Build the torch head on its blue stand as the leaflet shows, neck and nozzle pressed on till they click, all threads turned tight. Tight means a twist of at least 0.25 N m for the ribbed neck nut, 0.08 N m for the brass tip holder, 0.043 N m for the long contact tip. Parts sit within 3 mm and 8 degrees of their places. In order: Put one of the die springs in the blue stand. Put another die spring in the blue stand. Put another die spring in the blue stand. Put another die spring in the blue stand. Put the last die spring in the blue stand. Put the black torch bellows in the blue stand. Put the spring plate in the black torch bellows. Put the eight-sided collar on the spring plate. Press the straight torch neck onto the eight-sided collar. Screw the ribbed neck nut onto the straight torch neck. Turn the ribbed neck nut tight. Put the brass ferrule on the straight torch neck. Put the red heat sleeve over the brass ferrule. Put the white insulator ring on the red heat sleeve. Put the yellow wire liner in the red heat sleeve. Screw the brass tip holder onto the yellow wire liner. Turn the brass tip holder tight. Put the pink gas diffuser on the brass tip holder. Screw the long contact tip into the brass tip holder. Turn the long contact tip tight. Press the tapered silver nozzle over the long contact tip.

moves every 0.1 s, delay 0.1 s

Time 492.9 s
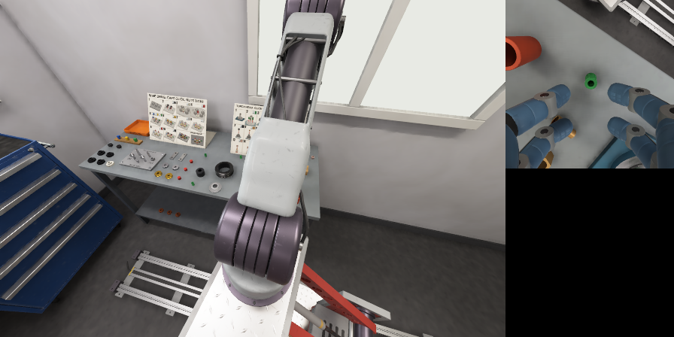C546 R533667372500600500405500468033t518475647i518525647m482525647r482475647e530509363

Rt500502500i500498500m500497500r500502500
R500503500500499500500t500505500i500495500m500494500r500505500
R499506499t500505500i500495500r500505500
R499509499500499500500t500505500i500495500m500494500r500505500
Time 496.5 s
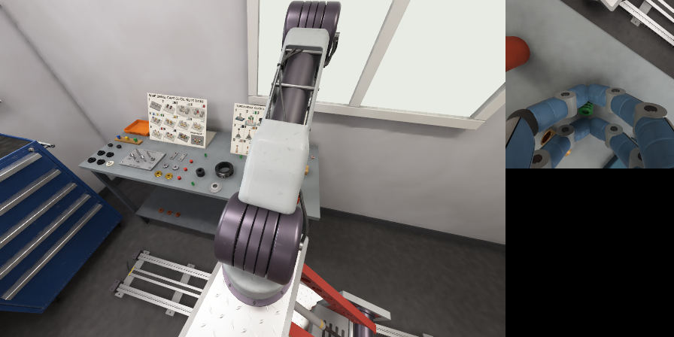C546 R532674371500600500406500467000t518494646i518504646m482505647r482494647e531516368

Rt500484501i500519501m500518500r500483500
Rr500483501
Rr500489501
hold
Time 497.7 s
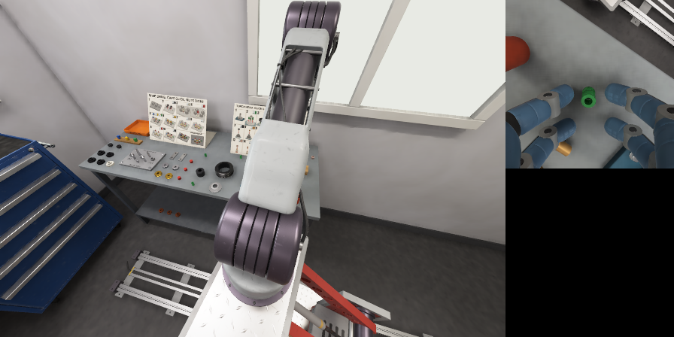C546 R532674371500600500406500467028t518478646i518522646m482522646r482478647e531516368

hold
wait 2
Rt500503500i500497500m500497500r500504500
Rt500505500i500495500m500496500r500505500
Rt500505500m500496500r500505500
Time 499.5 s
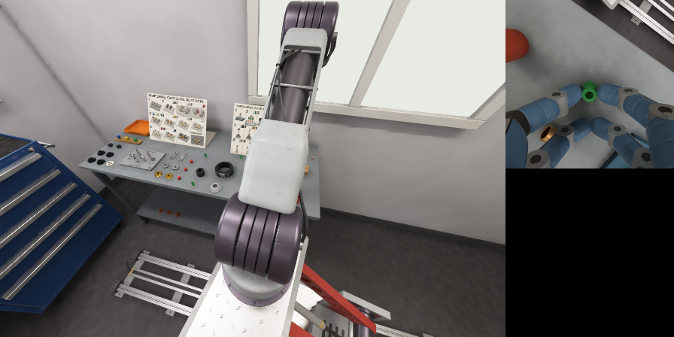C546 R532674373500600500406500467013t518485647i518515646m482508647r482494647e530516368

Rt500515494i500480491m500481489r500521489
Rt500513494
Rr500519490
hold
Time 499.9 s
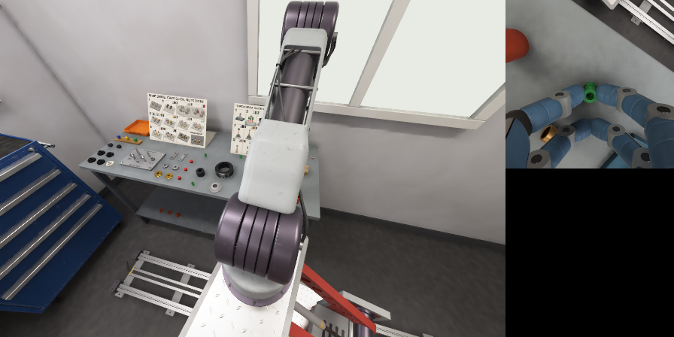C546 R532674373500600500406500467008t518489646i518513646m482506646r482496646e530516368

hold
R500489501
R498477503
R491466510
R482463518
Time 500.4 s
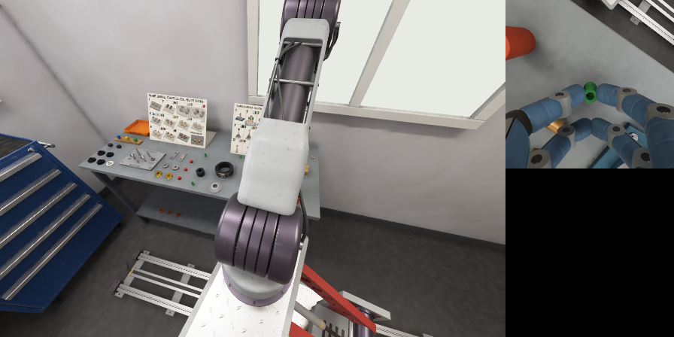C546 R531668374500600500406500467008t518489646i518513646m482506646r482496646e529512365

R474464526
R469469532
R466473535
R465476537
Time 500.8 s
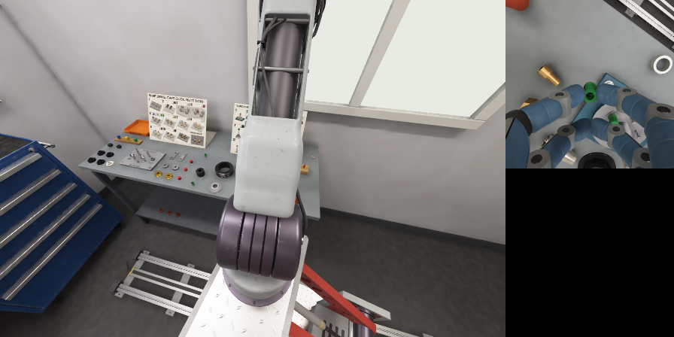C546 R519652387501600500406501467008t518489646i518513646m482506646r482496646e514499358

R465479538
R465483537
R469495533
R474507527
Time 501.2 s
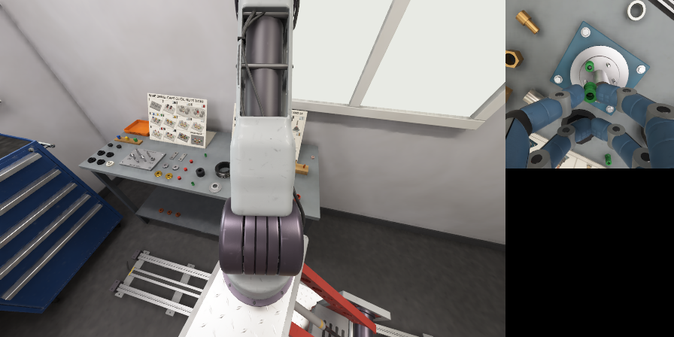C546 R506645401501600500406501467008t518489646i518513646m482506646r482496646e506498357

R485516516
R493518507
R499513502
hold
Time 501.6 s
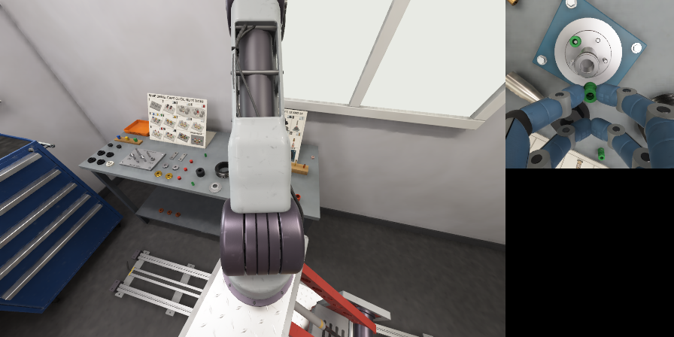C546 R500652407501600500406501467008t518489646i518513646m482506646r482496646e501504363

hold
hold
R501508501
R501517501
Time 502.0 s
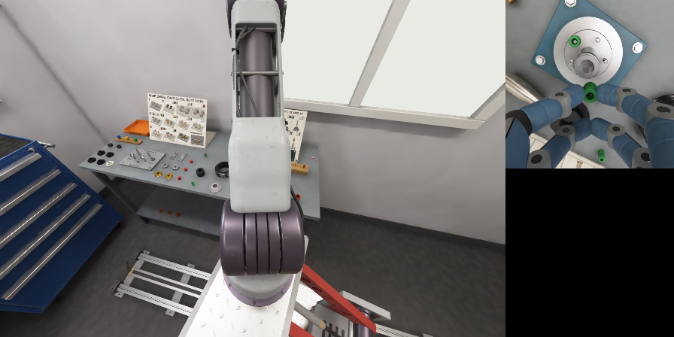C546 R501652407500600500406500467008t518489646i518513646m482506646r482496646e501505364

R501523501
R501522500
R500518500
R500512500
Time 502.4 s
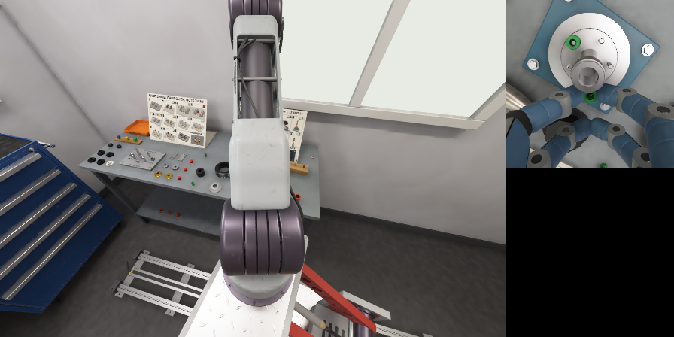C546 R501661407500600500406500467008t518489646i518513646m482506646r482496646e501511368

R500509500
R500508500
R500508500
R500508500
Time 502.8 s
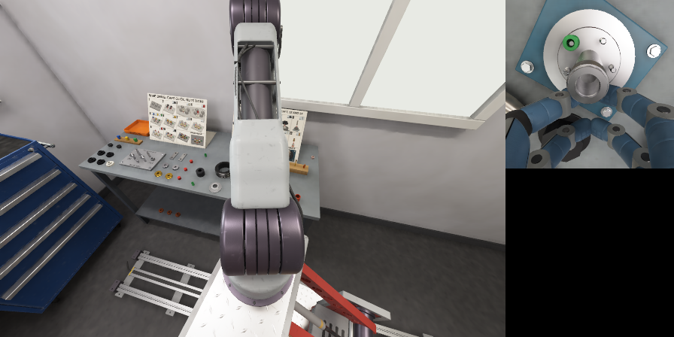C546 R501666407500600500406500467008t518489646i518513646m482506646r482496646e501515371

R500508500
R500506500
R500504500
hold
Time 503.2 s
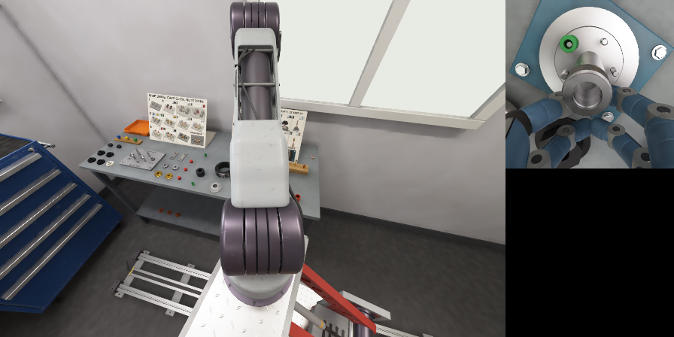C546 R501668407500600500406500467008t518489646i518513646m482506646r482496646e501517372

hold
hold
Rt500506498i500490496m500491496r500510496
R500500500500501500500t500499500i500499500m500499500r500501500
Ri500501500m500501500r500499500
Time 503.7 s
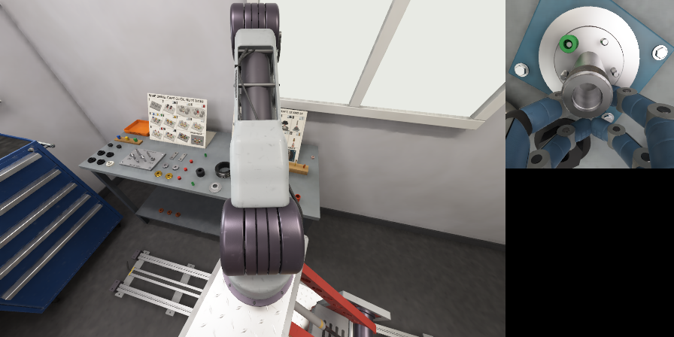C546 R501668407500600500406500467009t518488646i518513646m482507646r482495646e501517373

R500500500500501500500
R500500500500501500500t500500499i500501499m500500499r500499499
R500500500500501500500t500499500i500501500m500501500
R500499500500501500500t500495500i500505500m500504500r500496500
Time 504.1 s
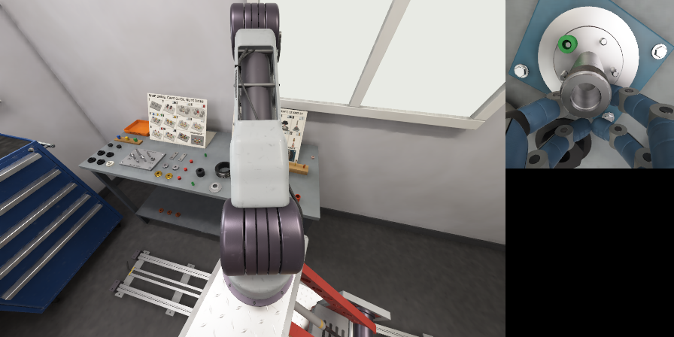C546 R501668407500600500405500469013t518486646i518516646m482509646r482493646e501517373

R499497501500501500500t500491500i500509500m500512500r500488500
R497490505t500489500i500511500m500514500r500483500
R493485511500502500500m500512500
R484487524500509501500t500497500i500504500
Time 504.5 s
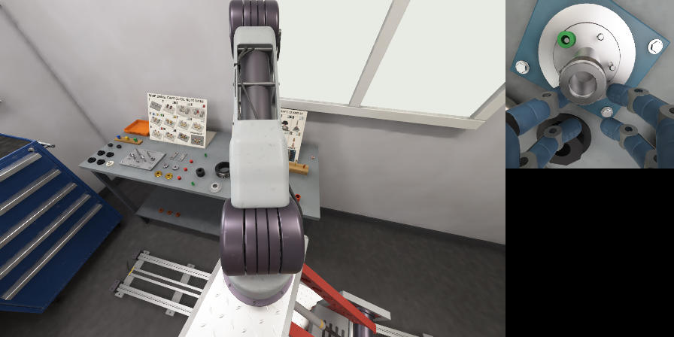C546 R500666409500600500405500470033t518476646i518525646m482520646r482481646e501516372

R476493536500518501500i500500501
R471498543500524500500i500498500
R471499544500525500500i500498500
R473502540500523500500
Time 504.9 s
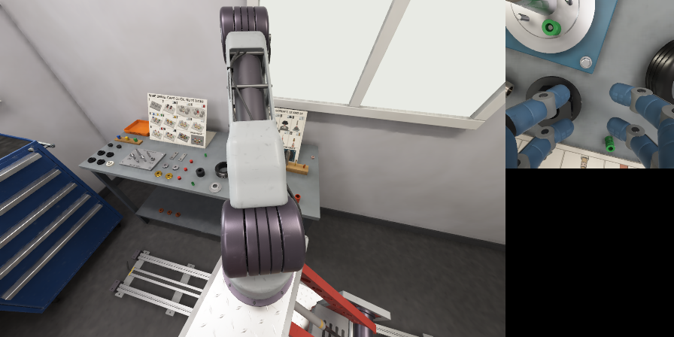C546 R490663424500600500400500496035t518475646i518526646m482525646r482476646e495518373

R477504535500520501500
R483508527501514501500
R489510518501509500500
R494508508500505500500
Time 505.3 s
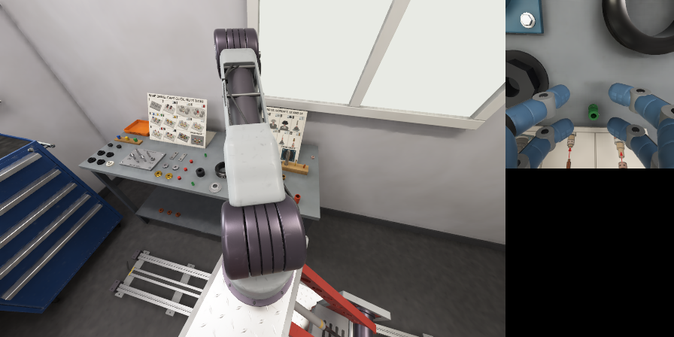C546 R481666438500600500403500523035t518475646i518525646m482525646r482476646e489529378

hold
hold
hold
R501503501501499500500i500499500m500499500
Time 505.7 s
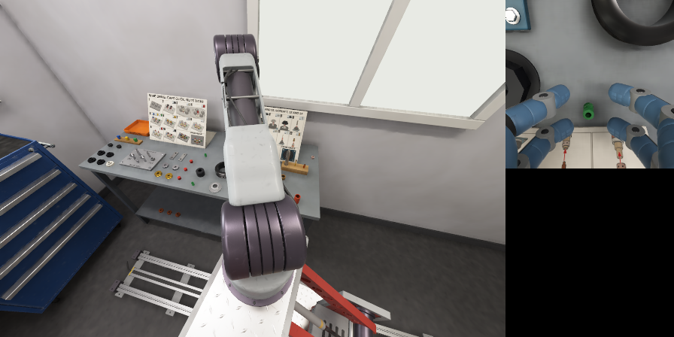C546 R481667438500600500403500524035t518475646i518525646m482525646r482476646e489531379

R502506502t500504500i500496500m500496500r500504500
R502509502500499500500i500496500
R501511502t500504500i500496500m500496500
R501512502500499500500t500504500i500496500m500496500r500504500
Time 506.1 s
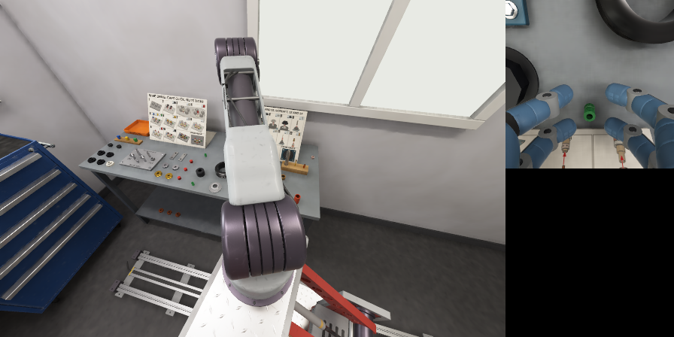C546 R482670439500600500403500523028t518478646i518522646m482521646r482479646e489532379

R500510501t500504500i500496500m500496500
R500508500t500504500i500496500m500496500r500504500
R500506500t500504500i500496500m500496500r500504500
R500503500500501500500t500504500i500496500m500496500
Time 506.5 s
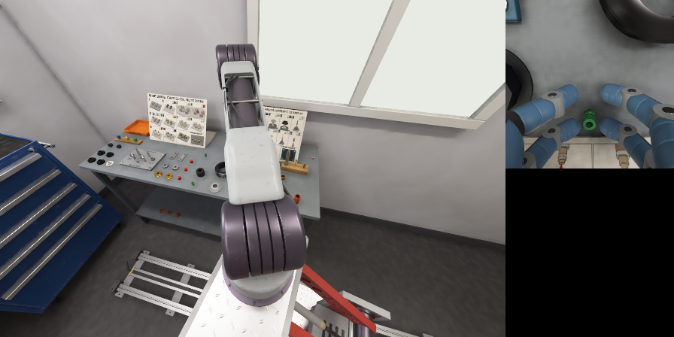C546 R482674439500600500403500522018t518483646i518517646m482517646r482483646e489536381

R500501500500502500500t500504500i500496500m500496500r500504500
R500501500500501500500t500504500i500496500m500496500r500504500
Rt500504500i500496500m500500501r500501500
Rt500504500i500496500m500501500r500499500
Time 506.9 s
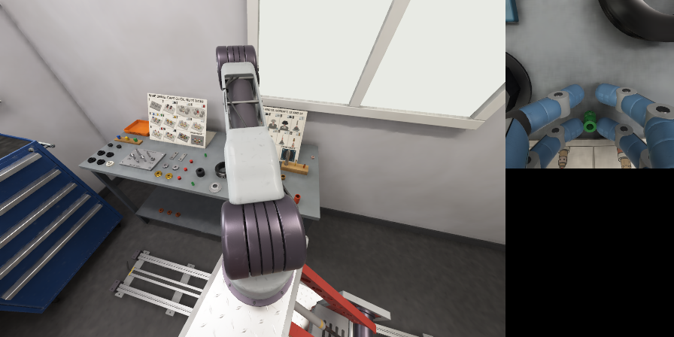C546 R482674439500600500403500524008t518488646i518513646m482514647r482486647e489537381

Rt500504500i500496500
Rt500504500i500496500m500500499r500499500
Rt500504500i500495500
Ri500495500
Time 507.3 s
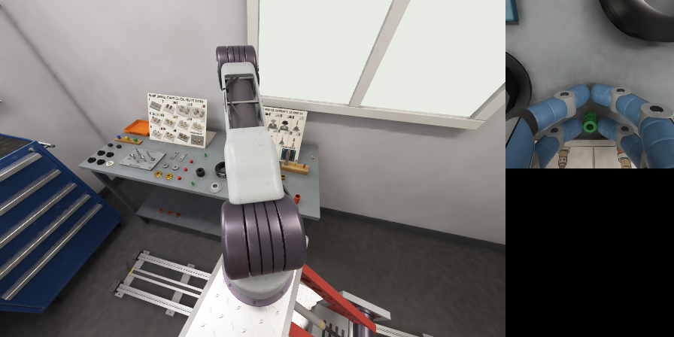C546 R482674439500600500403500524000t518493646i518508647m482515647r482484647e489537381

Rt500503499i500495498m500494498r500506498
Rt500501500i500498499m500499500r500502500
Rm500501500r500499500
Rt500504499i500493498m500496499r500504499
Rt500504498
